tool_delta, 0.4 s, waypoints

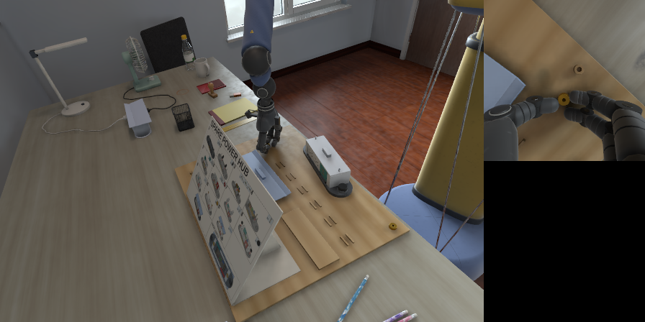R 17 695 882, 0 100 6, 49 -5 87, 11, tips 0 -20 158, 15 17 160, -15 10 160. Camera 707, -9 65 76, 99 13 0

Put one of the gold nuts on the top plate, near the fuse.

R500499497500500500489t500505499i500496499m500497498
